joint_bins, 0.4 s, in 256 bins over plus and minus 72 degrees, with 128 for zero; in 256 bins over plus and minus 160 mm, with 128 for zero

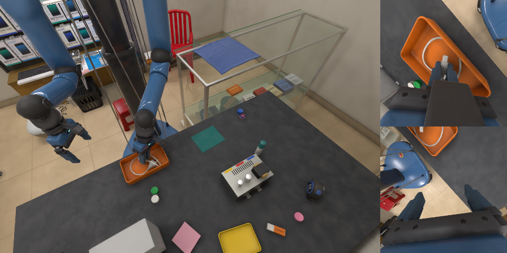R joints 3 -5 119 4 -110 109, 403 -217 187, 6 6 -100, 93 -35 4, 94. L joints -28 2 81 10 -64 -112, 447 -15 35, 22 -29 -93, -64 68 -36, 16. Torso joints 817. Base. Camera 866 99 757, -58 16 -80, 32 95 -4

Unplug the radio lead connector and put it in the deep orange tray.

128 128 128 128 128 128 255 127 128 126 128 130 128 81 128 128 128 128
